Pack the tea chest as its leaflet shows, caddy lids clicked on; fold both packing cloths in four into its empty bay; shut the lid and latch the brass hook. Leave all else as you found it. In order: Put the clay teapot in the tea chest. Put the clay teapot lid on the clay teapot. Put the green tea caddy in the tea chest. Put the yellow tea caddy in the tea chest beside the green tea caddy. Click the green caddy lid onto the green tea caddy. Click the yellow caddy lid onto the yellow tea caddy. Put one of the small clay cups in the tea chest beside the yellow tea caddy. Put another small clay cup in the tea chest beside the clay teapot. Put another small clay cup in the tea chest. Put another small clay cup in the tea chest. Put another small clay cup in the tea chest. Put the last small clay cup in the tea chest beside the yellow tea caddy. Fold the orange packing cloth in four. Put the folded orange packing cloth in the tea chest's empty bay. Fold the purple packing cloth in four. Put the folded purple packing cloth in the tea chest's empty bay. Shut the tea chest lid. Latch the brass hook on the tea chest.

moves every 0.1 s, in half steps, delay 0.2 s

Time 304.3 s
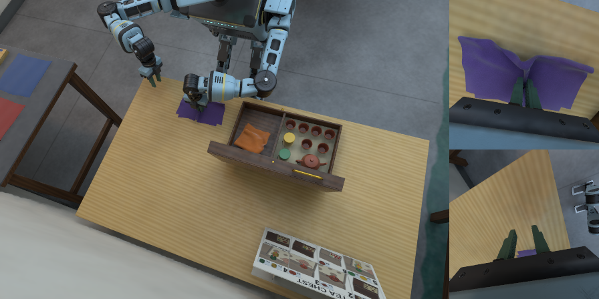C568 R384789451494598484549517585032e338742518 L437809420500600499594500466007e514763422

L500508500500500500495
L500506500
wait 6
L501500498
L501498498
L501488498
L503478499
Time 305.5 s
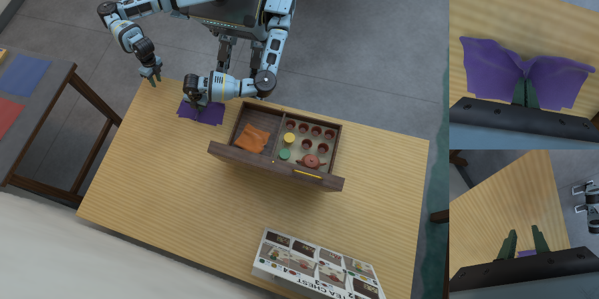C568 R384790451494598484549517585032e338742518 L437809420500600499594500466002e514763422

L501470498
L501466498
L501464498
L502466496
L500466496501500498500e497466497
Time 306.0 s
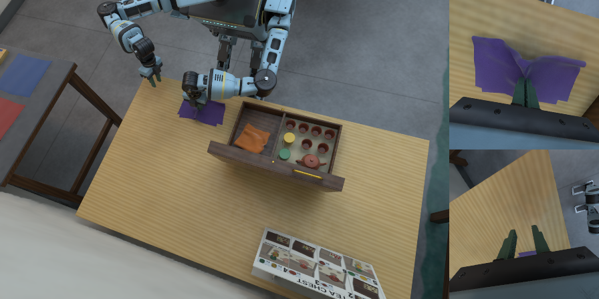C568 R384789451494598484549517586032e338742518 L437803419500600499594500466002e514760421

L499466497e500456496
L501464498e502462496
L502466496
L502466496
L501466498e500470500
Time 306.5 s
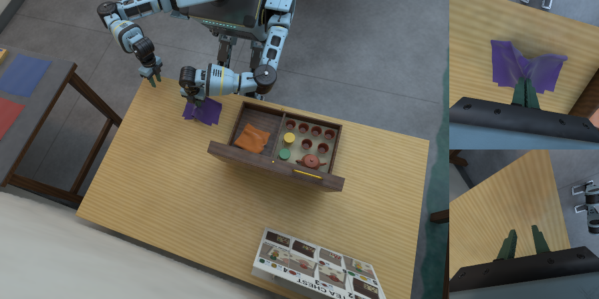C568 R384790451494598484549517586032e338742518 L437793418500600499594499466002e513751420

L499464497e504458500
L502466496e500464500
L502468496e497476501
L501466498e499472502
L500468500e501468503
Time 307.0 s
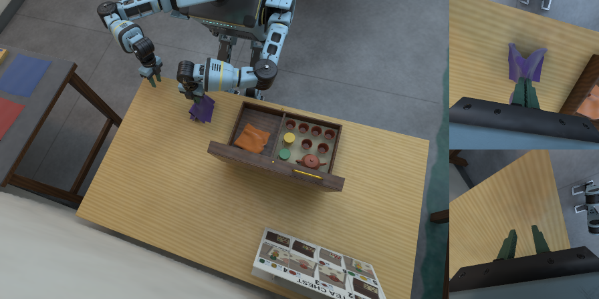C568 R384790451494598484549517586032e338742518 L438784417500600499594499467002e513743420

L501472498e503466503
L501480498
L499488497
hold
L500498500
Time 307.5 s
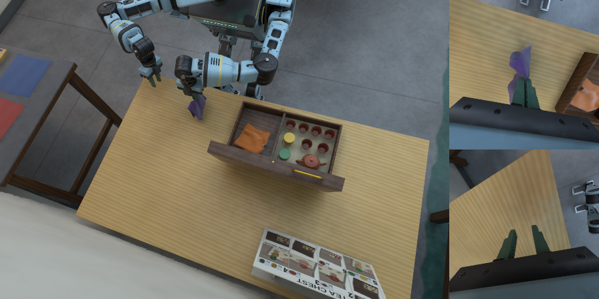C568 R384789451494598484549517585032e338742518 L438776417500600499594500467002e513735421

hold
hold
hold
hold
hold
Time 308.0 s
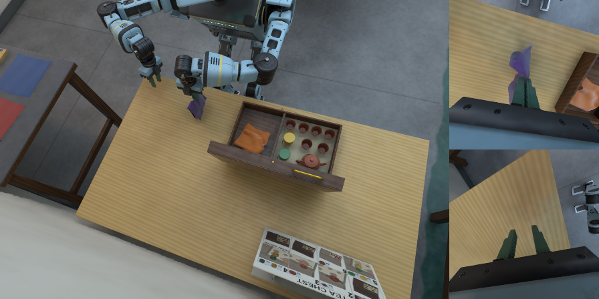C568 R384790451494598484549517586032e338742518 L438775417500600499594500467002e513735421

hold
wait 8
L503500497
L509500495501502503500
L519500491503502503500
L528500486502500505500
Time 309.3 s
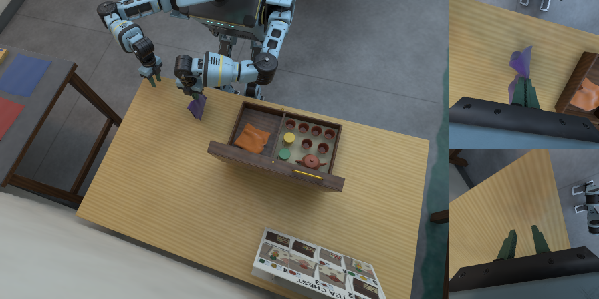C568 R384790451494598484549517585032e338742518 L438775416500600499594500467002e513735421

L533500485502500505500
L536502484504500506500
L536508484504500506500
L536512484503500508500
L537514486503500508500
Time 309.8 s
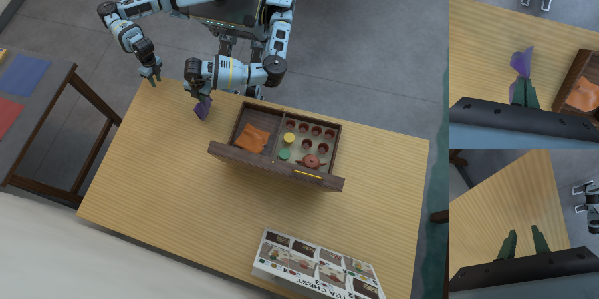C568 R384790451494598484549517586032e338742518 L445775414496600501594504466002e523738418

L537514486503500508500
L534516487502500505500
L534516487502500505500e544508500
L534518487502500505500
L532518488502500505500
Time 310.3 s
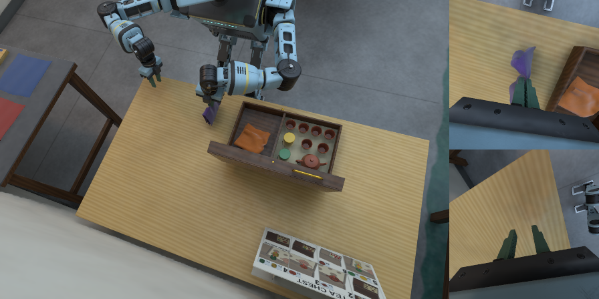C568 R384790451494598484549517586032e338742518 L455779409489599504593512466002e536743417

L529520489502500505500
L529520489502500505500
L532520488502500505500
L532520488502500505500
L531520490502500505500
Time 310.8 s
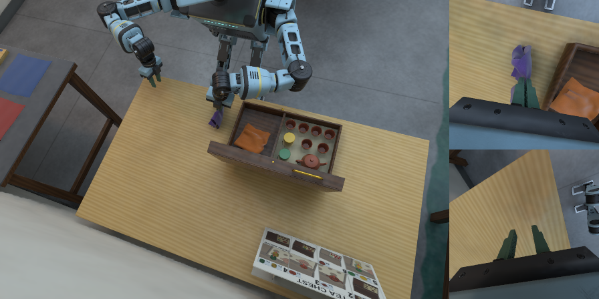C568 R384790451494598484549517586032e338742518 L464785406483598506593518466002e547747418

L529518489502500505500
L529518489502500505500
L532516488
L532512488501500503500
L532506488
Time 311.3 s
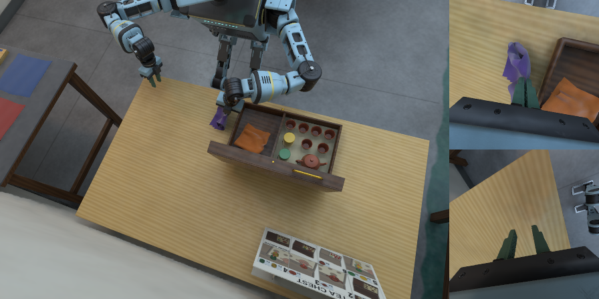C568 R384790451494598484549517586032e338742518 L473790403478597508591523467002e557751420

L532504488
L532504488
L532506488
L534506489e526496510
L532506488
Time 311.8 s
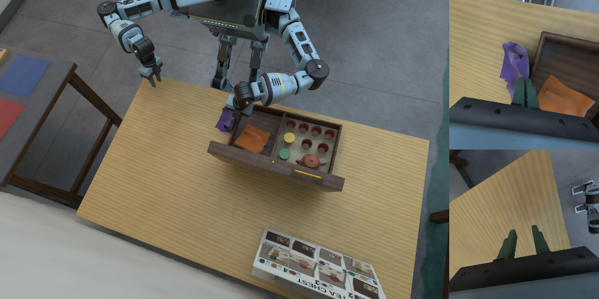C568 R384790451494598484549517585032e338742518 L481792400477597509591524467002e565753422

L532508488
L532510488
L532512488
L532514488
L529514489
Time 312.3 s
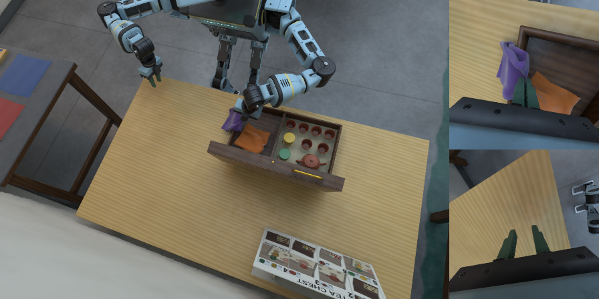C568 R384790451494598484549517586032e338742518 L491794396477597509591524467002e571753425

L529512489
L531512490
L532512488
L532510488
L532510488
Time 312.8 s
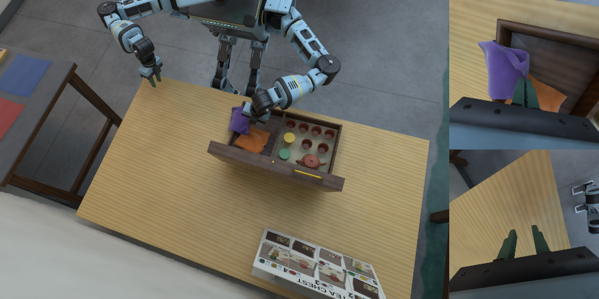C568 R384790451494598484549517586032e338742518 L498797394477597509591524467002e577754428

L532510488
L529508489
L532508488e516492509
L532508488
L532508488
